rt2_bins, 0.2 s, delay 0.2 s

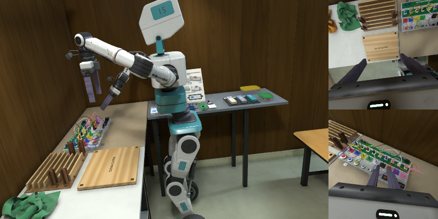R 517 -117 965, 67 23 -71, 33 -94 0, 27. L 410 379 1189, 0 0 -100, 0 -100 0, 128. Base. Camera 100 1493 1481, -1 -94 -34, -99 5 -10

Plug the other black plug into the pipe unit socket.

1 128 128 128 128 128 128 202 128 128 128 128 128 128 0 128 128 128
